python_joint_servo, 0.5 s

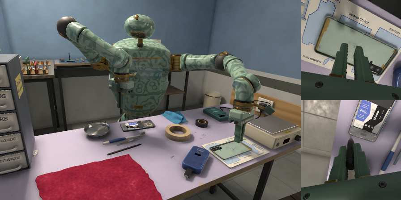R joints 148 21 -125 111 -81 75 91, 494 -90 103, 1 -1 -100, 65 76 0, 11. L joints 125 38 -121 59 -97 86 25, 699 377 55, 11 3 -99, 57 -82 4, 12. Torso joints 140. Base. Camera 1282 -34 419, -94 9 -34, 8 100 5
right.servo_j([2.578, 0.363, -2.175, 1.934, -1.421, 1.305, 1.594])
right.gripper.move(0.011)
left.servo_j([2.176, 0.670, -2.118, 1.022, -1.687, 1.507, 0.441])
left.gripper.move(0.012)
torso.move(0.140)
base.move(0.000, 0.000, 0.000)

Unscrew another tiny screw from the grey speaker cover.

right.servo_j([2.585, 0.364, -2.175, 1.936, -1.420, 1.308, 2.748])
right.gripper.move(0.000)
left.servo_j([2.181, 0.672, -2.118, 1.027, -1.689, 1.509, 0.442])
torso.move(0.139)
